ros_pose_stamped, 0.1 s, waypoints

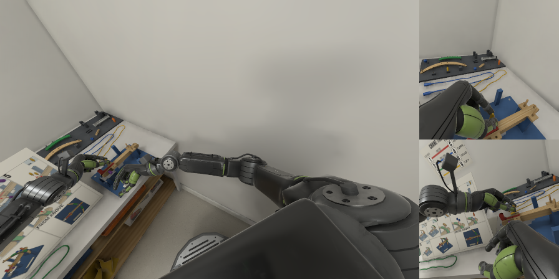R 414 192 114, -42 79 -44, 88 48 2, 10, tips 15 29 124, 15 64 126, 7 43 74, -10 40 66, -21 39 60. L 576 245 113, 35 -60 -72, -87 -49 -1, 0, tips 15 -37 125, 16 -57 126, 7 -44 68, -10 -41 60, -22 -40 54. Base. Head -24 49. Camera 95 -30 626, 60 -27 -75, -41 -91 0
right_pose: {position: {x: 0.4138, y: 0.1924, z: 0.1142}, orientation: {x: -0.431, y: -0.732, z: -0.276, w: 0.449}}
right_gripper: {position: 0.0096}
right_thumb: {thumb_x: 0.0154, thumb_y: 0.0292, thumb_z: 0.1244}
right_index: {index_x: 0.0154, index_y: 0.0642, index_z: 0.1257}
right_middle: {middle_x: 0.0067, middle_y: 0.0434, middle_z: 0.0741}
right_ring: {ring_x: -0.0102, ring_y: 0.0400, ring_z: 0.0661}
right_little: {little_x: -0.0211, little_y: 0.0387, little_z: 0.0596}
left_pose: {position: {x: 0.5762, y: 0.2452, z: 0.1128}, orientation: {x: 0.798, y: -0.473, z: 0.325, w: 0.183}}
left_gripper: {position: 0.0000}
left_thumb: {thumb_x: 0.0149, thumb_y: -0.0374, thumb_z: 0.1246}
left_index: {index_x: 0.0158, index_y: -0.0575, index_z: 0.1256}
left_middle: {middle_x: 0.0066, middle_y: -0.0440, middle_z: 0.0676}
left_ring: {ring_x: -0.0101, ring_y: -0.0414, ring_z: 0.0597}
left_little: {little_x: -0.0218, little_y: -0.0404, little_z: 0.0539}
base: {forward: 0.0000, left: 0.0000, turn_left: 0.000}
head: {pan: -0.421, tilt: 0.850}

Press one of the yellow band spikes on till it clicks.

right_pose: {position: {x: 0.4229, y: 0.1892, z: 0.1174}, orientation: {x: -0.432, y: -0.733, z: -0.273, w: 0.449}}
right_gripper: {position: 0.0137}
right_thumb: {thumb_x: 0.0154, thumb_y: 0.0262, thumb_z: 0.1244}
right_index: {index_x: 0.0154, index_y: 0.0672, index_z: 0.1257}
right_middle: {middle_x: 0.0066, middle_y: 0.0434, middle_z: 0.0742}
right_ring: {ring_x: -0.0102, ring_y: 0.0399, ring_z: 0.0660}
right_little: {little_x: -0.0214, little_y: 0.0388, little_z: 0.0590}
left_pose: {position: {x: 0.5759, y: 0.2457, z: 0.1120}, orientation: {x: 0.798, y: -0.474, z: 0.323, w: 0.182}}
left_thumb: {thumb_x: 0.0152, thumb_y: -0.0423, thumb_z: 0.1233}
left_index: {index_x: 0.0161, index_y: -0.0527, index_z: 0.1242}
left_middle: {middle_x: 0.0065, middle_y: -0.0439, middle_z: 0.0664}
left_ring: {ring_x: -0.0101, ring_y: -0.0415, ring_z: 0.0598}
left_little: {little_x: -0.0216, little_y: -0.0404, little_z: 0.0539}
base: {forward: 0.0000, left: 0.0001, turn_left: 0.000}
head: {pan: -0.417, tilt: 0.848}
